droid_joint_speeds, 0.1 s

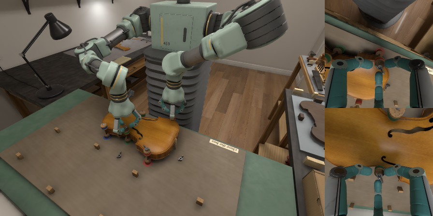R joints 74 14 -81 87 -145 116 140, 510 -24 917, 0 0 -100, 31 95 0, 29, tips 0 -25 132, 19 11 132, -19 8 131. L joints 107 23 -129 132 -119 65 -127, 342 110 919, 0 0 -100, -80 60 0, 28, tips 0 22 133, 19 -12 131, -18 -10 132. Torso joints 411. Base. Camera 849 333 1392, -69 -37 -62, -47 88 0

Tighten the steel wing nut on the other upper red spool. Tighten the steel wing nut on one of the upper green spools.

[0.24, 0.02, -0.36, -0.03, 0.46, -0.41, -1.94, 0.73, 0.000, 0.000, 0.000, 0.000, 0.000, 0.000, 0.016, 0.001, -0.002, -0.29, 0.24, 0.37, 0.02, -0.19, 0.40, 1.92, 0.72, 0.000, 0.000, 0.000, -0.036, 0.016, -0.001, 0.008, 0.011, -0.003, 0.000, 0.000, 0.000, 0.00]
